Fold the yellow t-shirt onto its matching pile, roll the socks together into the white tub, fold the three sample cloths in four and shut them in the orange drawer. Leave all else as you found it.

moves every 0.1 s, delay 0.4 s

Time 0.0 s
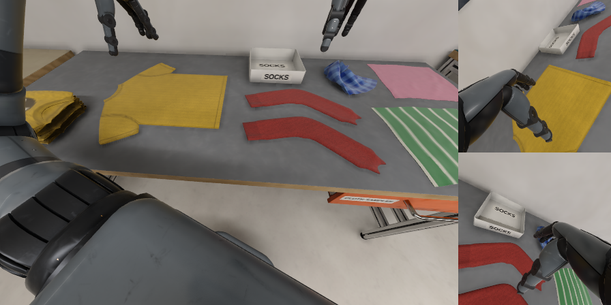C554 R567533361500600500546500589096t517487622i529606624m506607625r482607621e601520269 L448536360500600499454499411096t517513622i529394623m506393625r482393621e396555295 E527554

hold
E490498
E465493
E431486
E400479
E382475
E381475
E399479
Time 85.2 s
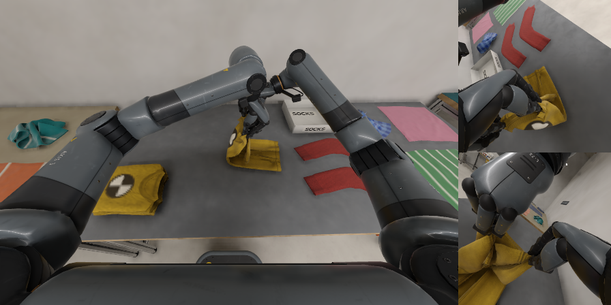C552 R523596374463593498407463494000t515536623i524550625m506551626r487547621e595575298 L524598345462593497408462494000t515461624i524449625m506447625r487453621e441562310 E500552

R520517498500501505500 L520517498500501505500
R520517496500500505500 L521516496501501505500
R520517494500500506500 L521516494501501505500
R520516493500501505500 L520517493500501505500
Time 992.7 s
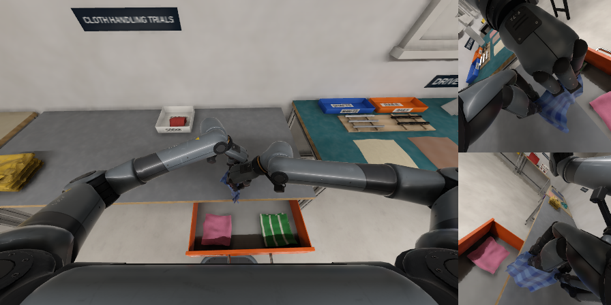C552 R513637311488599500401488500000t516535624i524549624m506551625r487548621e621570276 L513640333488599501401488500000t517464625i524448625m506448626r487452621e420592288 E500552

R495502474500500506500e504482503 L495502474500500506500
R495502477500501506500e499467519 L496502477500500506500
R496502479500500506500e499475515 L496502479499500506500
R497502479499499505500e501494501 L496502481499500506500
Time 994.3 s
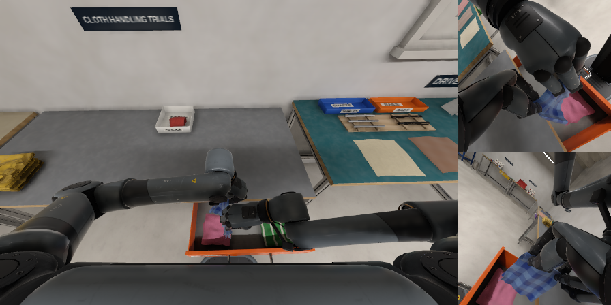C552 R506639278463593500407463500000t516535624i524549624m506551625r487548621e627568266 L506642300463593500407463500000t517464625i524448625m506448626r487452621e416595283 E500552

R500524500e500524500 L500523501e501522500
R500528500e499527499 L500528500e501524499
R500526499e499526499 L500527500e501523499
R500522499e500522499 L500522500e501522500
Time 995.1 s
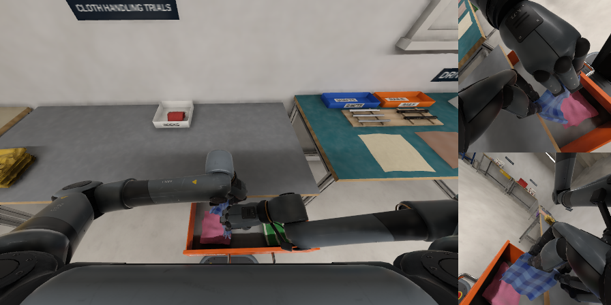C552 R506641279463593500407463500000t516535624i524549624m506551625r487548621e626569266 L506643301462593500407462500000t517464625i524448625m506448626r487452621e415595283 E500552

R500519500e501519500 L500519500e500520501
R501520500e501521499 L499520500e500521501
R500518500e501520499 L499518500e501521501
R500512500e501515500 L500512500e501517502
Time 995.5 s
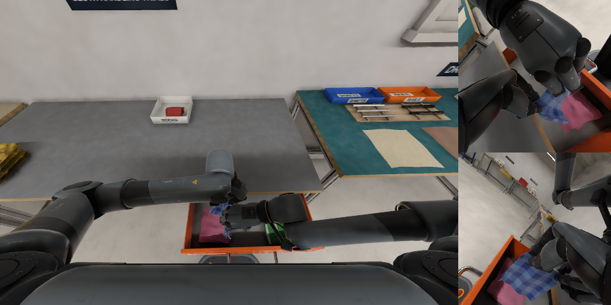C552 R506641279463593500407463500000t516535624i524549624m506551625r487548621e626569266 L506644301463593500407463500000t517464625i524448625m506448626r487452621e416595283 E500552

R500505500 Le501508502
L500501500500500501500
R500500499
hold
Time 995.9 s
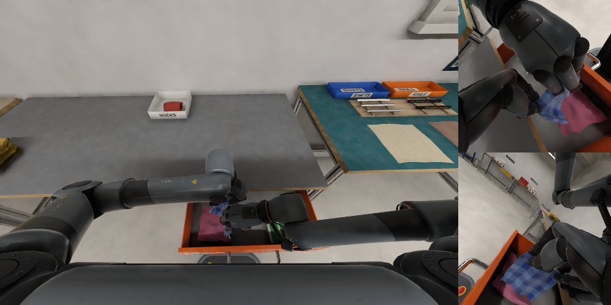C552 R506640279463593500407463500000t516535624i524549624m506551625r487548621e627569266 L506643301463593500407463500000t517464625i524448625m506448626r487452621e415594283 E500552

hold
hold
hold
hold
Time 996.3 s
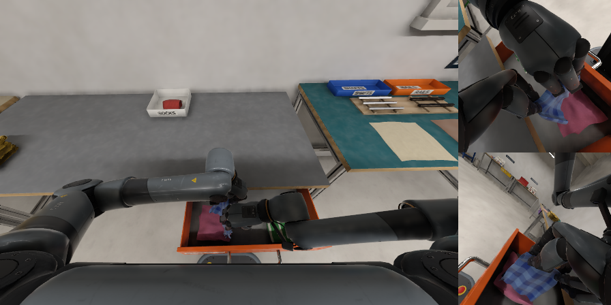C552 R506638279463593500407463500000t516535624i524549624m506551625r487548621e627568266 L506641301462592500408462500000t517464625i524448625m506448626r487452621e416594284 E500552

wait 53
R496501500 L495501501
R492503500500500501500 L491503501
R490505499 L491505500
R492506499500500501500 L492507500500500501500
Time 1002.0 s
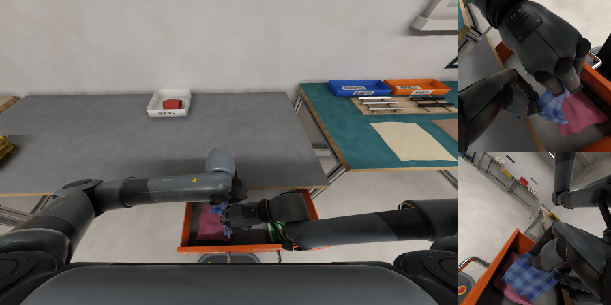C552 R506639279463593500407463500000t516535624i524549624m506551625r487548621e627568266 L506641301462592500408462500000t517464625i524448625m506448626r487452621e416594284 E500552

R496508499 L496508500
R500510500 L500510501
R503511500 L503510501
R506511499 L505510500
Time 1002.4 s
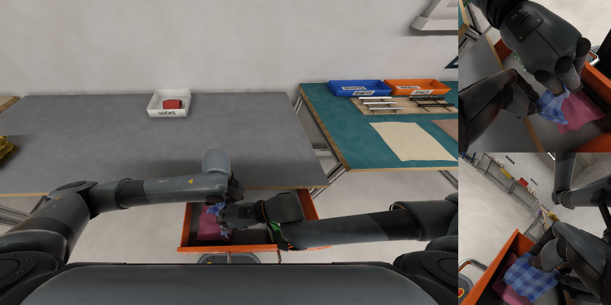C552 R503640278462592500408462499000t516535624i524549624m506551625r487548621e625572267 L503643301462592500408462500000t517464625i524448625m506448626r487452621e413594282 E500552

R509508499 L509508500500500499500
R513507500 L512507500
R515507500500500499500 L515506501500500499500
R515507499500500498500 L515506501500500498500
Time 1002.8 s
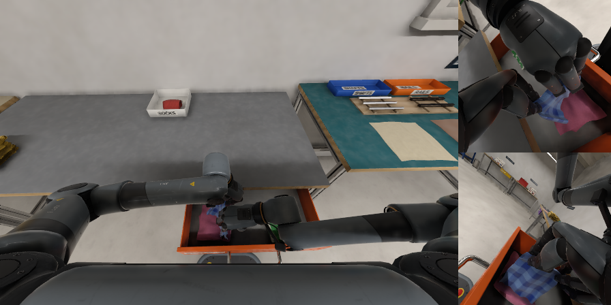C552 R503644279461592500408461499000t516535624i524549624m506551625r487548621e624575267 L503647301461592500408461500000t517464625i524448625m506448626r487452621e413594281 E500552

R515507500 L515507500
R515508499499500498500 L514508500500500498500
R514508500 L514508501
R514508500500500498500 L514509500500500498500
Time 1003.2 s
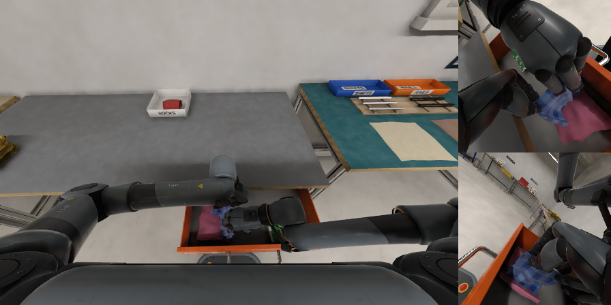C552 R509648279462593500407462499000t515535624i524549624m506551625r487548621e626572266 L509650301462593499407462500000t517464625i524448625m506448626r487452621e418597282 E500552

R515509499 L514509501501500498500
R514510499500500498500 L514509500501500498500
R514510499 L514509500500500498500
R514509500500501498500 L514510501
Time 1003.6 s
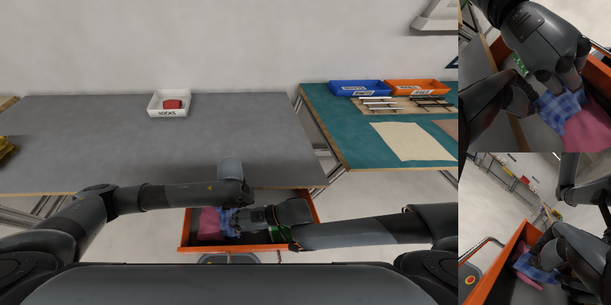C552 R515651279464593499407464499000t515535624i524549624m506551625r487548621e627568265 L515654301464593499407464500000t517464625i524448625m506448626r487452621e423599283 E500552

R514509500 L514510501500500498500
R514510499500500498500 L513509500
R514510499 L513510500500500498500
R513510500500500498500 L513510501500500498500
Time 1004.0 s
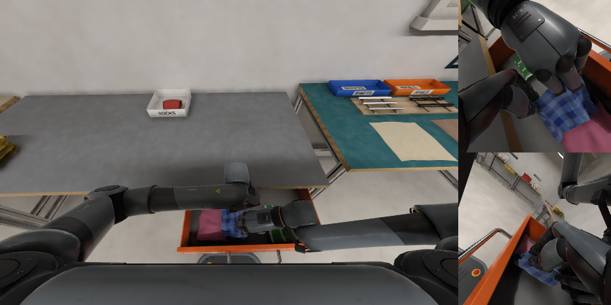C552 R521655279467594500406467499000t515535624i524549624m506551625r487548621e628565264 L521658301467594499406467500000t517464625i524448625m506448626r487452621e427602283 E500552

R512510500500500498500 L512510501500500498500
R512509499499500498500 L512509501501500497500
R512509499499500497500 L511509500
R511509499500500497500 L510509500500500498500
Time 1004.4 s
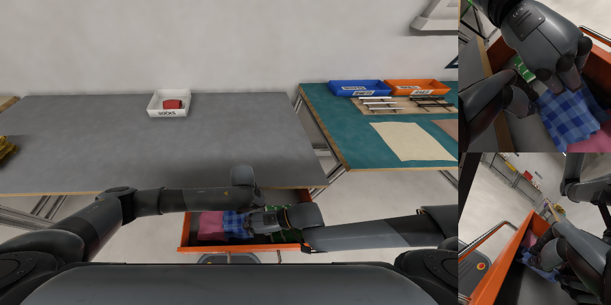C552 R528660279469595500405469500000t515535624i524549624m506551625r487548621e629563264 L528662301469595499405469500000t517464625i524448625m506448626r487452621e432604283 E500552

R511509499 L510509500500500497500
R511509499500500498500 L510509501
R510508499 L510507501500500498500
R509507500500500498500 L509507501500500498500
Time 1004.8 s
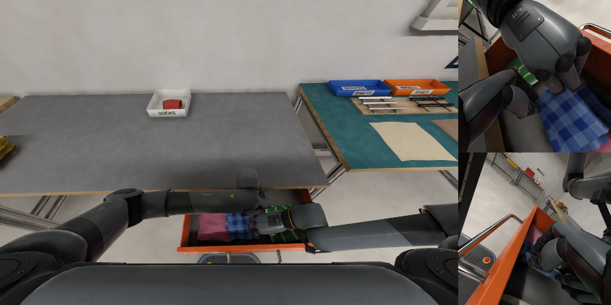C552 R533664279472596499404472500000t515535624i524549624m506551625r487548621e629562264 L533666301472596500404472500000t517464625i524448625m506448626r487452621e436605283 E500552

R509506500500500498500 L508507501500500498500
R508506499500500498500 L508506500500500498500
R507505499 L507505500500500498500
R506504499500501499500 L506504501
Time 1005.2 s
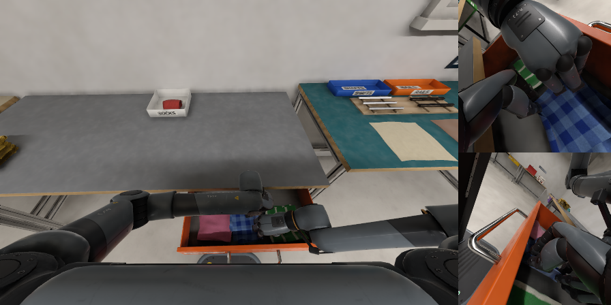C552 R537667279475597500403475499000t515535624i524549624m506551625r487548621e629562264 L537670301475597500403475500000t517464625i524448625m506448626r487452621e440607282 E500552

L503503501
R501501500500500499500
hold
hold
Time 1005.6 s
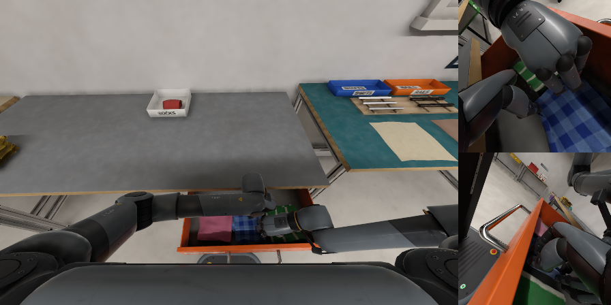C552 R541670279477597500403477499000t515535624i524549624m506551625r487548621e629561264 L541672301477597500403477500000t517464625i524448625m506448626r487452621e443608281 E500552

hold
hold
hold
hold
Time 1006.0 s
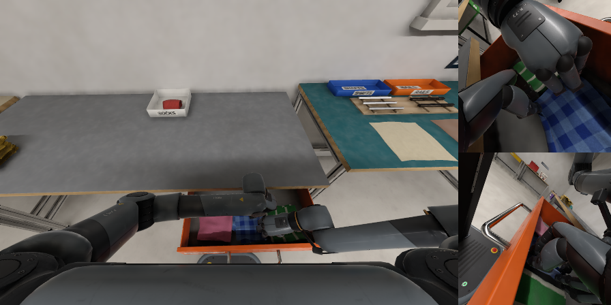C552 R542670279478598500402478499000t515535624i524549624m506551625r487548621e629561264 L542673301477597500403477500000t517464625i524448625m506448626r487452621e444608281 E500552

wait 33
R500500499t503518494i499490496 Lt502480493i499512496m500507496
R501499499t502510497i500498499m500501499r499506501 L500499500500500499500t501489496i500504498m500500498r499493501
Rt502496499i501513501m500512500r499513500 Lt500504499i501490501m500488500r498482502
R501499499t501488500i502516500m500520501r498523501 L501499501t500512499i502481500m500486499r498481500
R502499500t501485500i502520500m500516499r498517500 Lt500514499i502479499m500487499
R502498501500500499500t500490500i501514499m500509499r499509499 L502499499m500490499r499492499
R502498500r500502499 L502499499500500499500t500505500i501495499
Ri500502500 L502498499t500501500
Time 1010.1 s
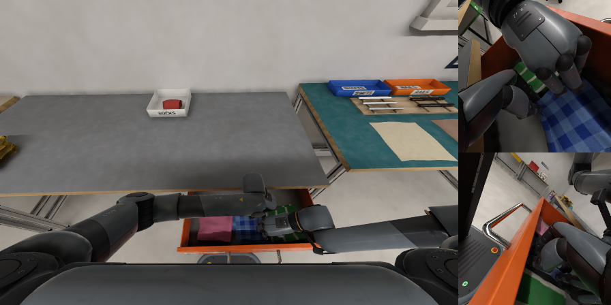C552 R542670279478597500403478499001t516536624i524552625m506555625r487555622e629561264 L542673301478598500402478500001t517464624i524448625m506445625r487445622e443608281 E500552

R501499500
R502499500 L502499500
R502499500500501499500
L502499500
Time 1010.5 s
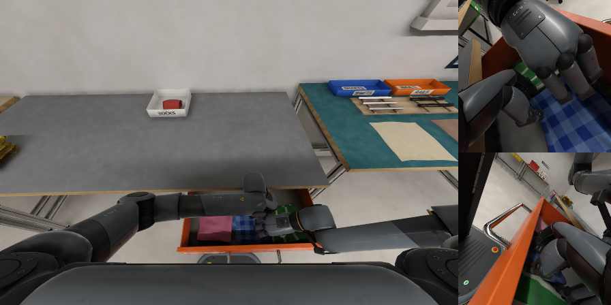C552 R543670278479598500402479499032t517523623i526571624m506571624r485571621e630560263 L543672301479598500402479500032t517478623i526428624m506430624r485430621e444608281 E500552

hold
hold
hold
R501494500 L502492500501501498500
